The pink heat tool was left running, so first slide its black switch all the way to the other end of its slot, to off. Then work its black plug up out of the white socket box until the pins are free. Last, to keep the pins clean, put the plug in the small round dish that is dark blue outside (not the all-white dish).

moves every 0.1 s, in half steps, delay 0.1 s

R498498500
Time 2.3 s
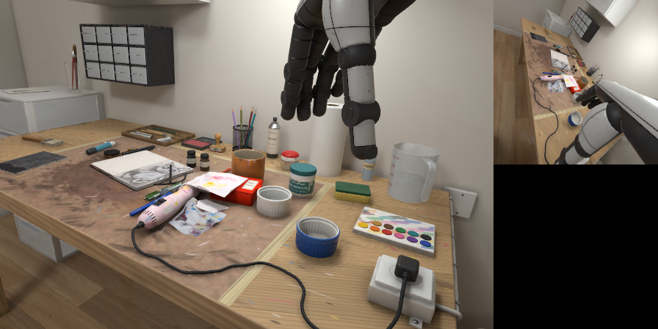C520 R522518339499600499475500597136t521485675i530648677m506649678r482650673l460647646e448443254

Rt510505502i500505498m500501500
Rt552537501i502521490m500513498r500506498l500501499
Rt581580481i505540476m500532493r498517494l496506496
Rt569614452i507547466m500548483r495541479l491514490
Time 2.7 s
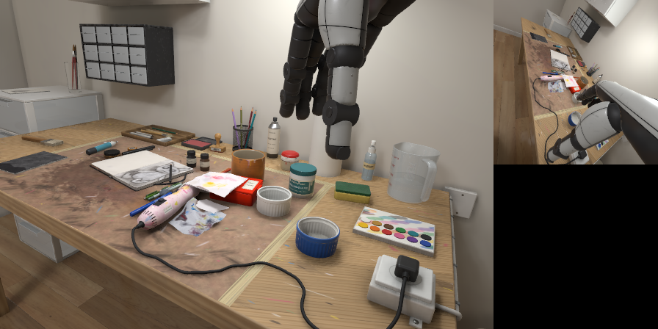C520 R522518339499600499475500597131t558506678i531659673m506658677r482654671l460646646e448443254

Rt512619434i506533473m501550472r494540477l485526478
Rt473584450m501526482r495532475l487523479
Rt473538478i501508492m501514487r498513488l492513486
R498500498t488508497i499503497m500502498
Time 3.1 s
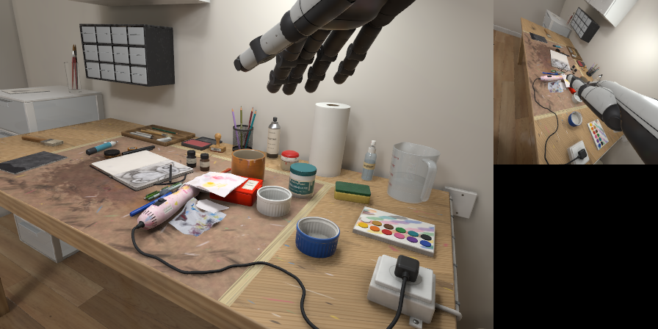C520 R522518339499600499475500597041t590641609i537696647m506711652r476700644l446669629e448443254

Rt497488510i490470522m499473517r500484513l499498501
Rt490469517i487420538m499396525r503427530l503469517
Rt475450514i490388527m501360476r508372497l515413509
Rt458440499i497416506m503392435r510382440l521395466
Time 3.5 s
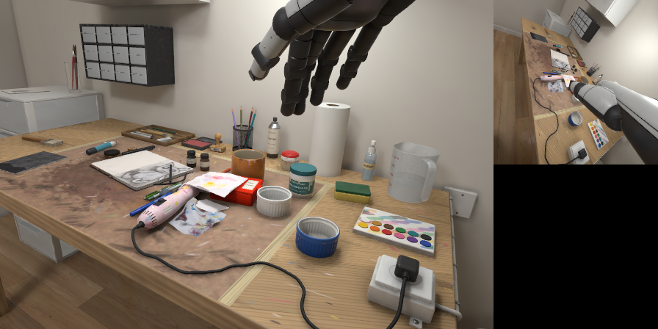C520 R522518338499600499475501597000t576622624i525636680m505637677r477650669l448646644e448443254

Rt462452490m502457438r507437430l516430438
Rt477472491i500490498l510478451
Rt490490496i501495498m501499493r500498490l504499481
Rt497497498i501496499r500501493l501500495
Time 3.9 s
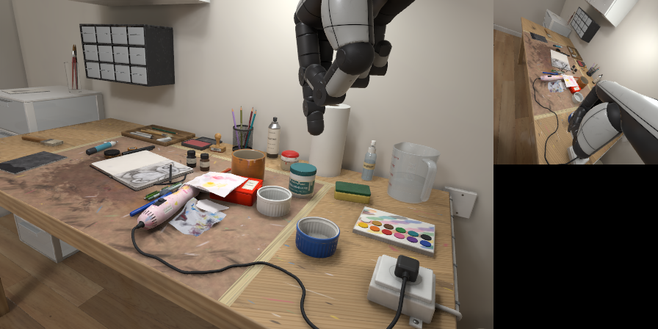C520 R522518338499600499475500597000t535566617i524574679m508562608r486556600l468555588e448443254

R491504509500502500500t496497497i500496499
R478510524498508500500m500500499r500501497
R460520546496514500500
R442530566496520498500
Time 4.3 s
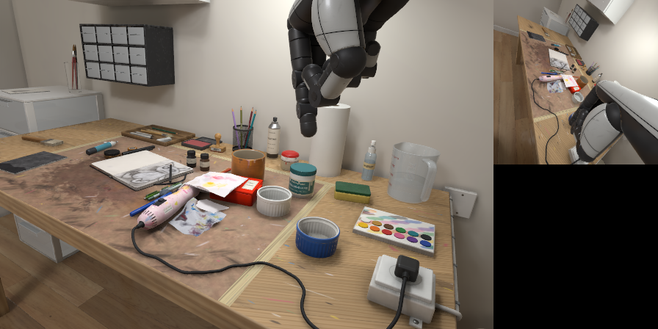C520 R519520342499600498479502598000t530563614i524569677m509562606r486557594l468555585e447443254

R431536579496524498500
R424540587496526498500
R420542592498528498500
R420542592498528498500
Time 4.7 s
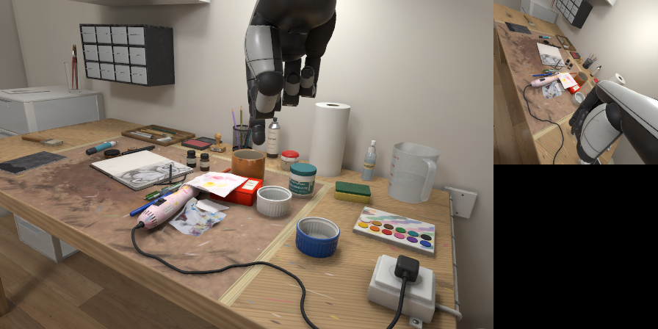C520 R504529359498600493498507600000t530563614i524568677m509562606r486557594l468555585e442443256

R420542592498528498500
R420544592498526498500
R422546590498524498500
R426548585500522498500
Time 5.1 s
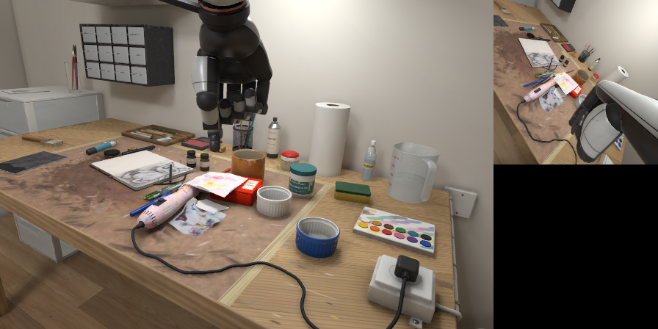C520 R487539379497599489518512598000t530563614i524568677m509562606r486557594l468555585e440444264

R427552583500518500500
R429556581500516500500
R435560576500514498500
R436562572502510498500
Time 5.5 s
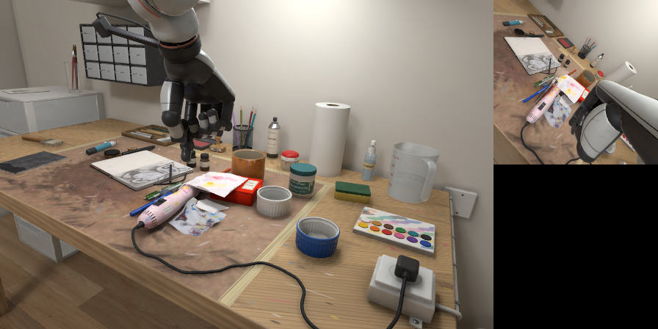C520 R472551397495599486532515594000t530563614i524568677m509562606r486557594l468555585e440448277

R438566568502506500500
R444568563502504500500
R454558550
R469540533
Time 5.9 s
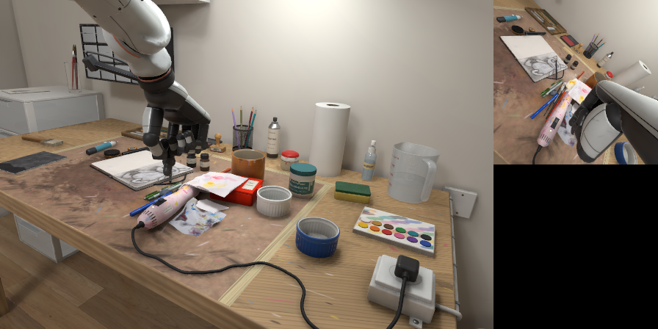C520 R459566411495599485536516592000t530563614i524568677m509562606r486557594l468555585e438457292

R482520520
R491510509
R496502502
hold
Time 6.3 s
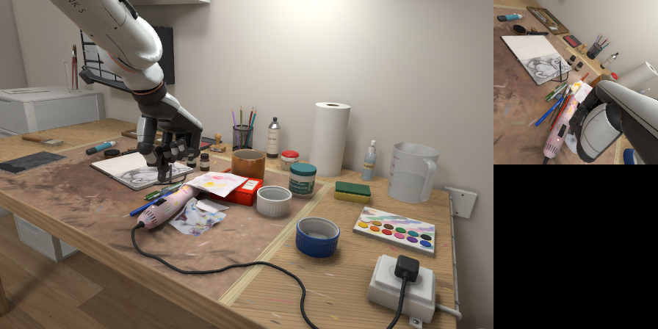C520 R455570415495599486536515592000t530563614i524568677m509562606r486557594l468555585e437460298

hold
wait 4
R500496498
hold
hold
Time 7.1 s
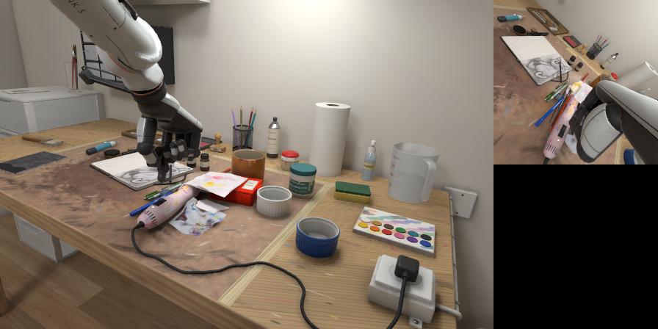C520 R455570415495599487536514592000t530563614i524568677m509562606r486557594l468555585e437460297

R500502496
R499516488
R500530482502502500500
R501536484
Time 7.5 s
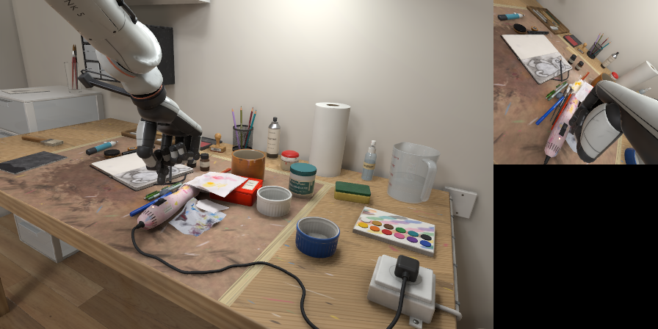C520 R455573414495599487536514592000t530563614i524568677m509562606r486557594l468555585e437460297

R499532490
R500524496
R500518498
R500516498
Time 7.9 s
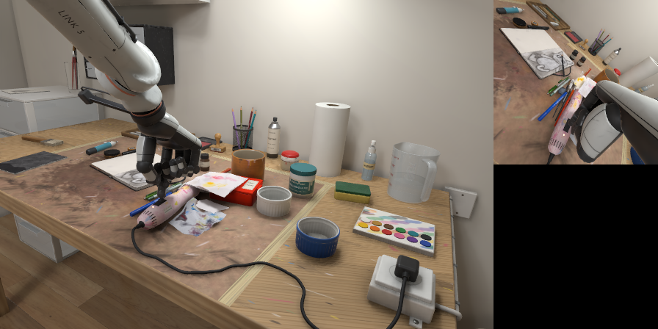C520 R455579413495599488537513592000t530563614i524568677m509562606r486557594l468555585e437461298

R497518494
R495520488
R494518482i499506502
R494516478i499508503
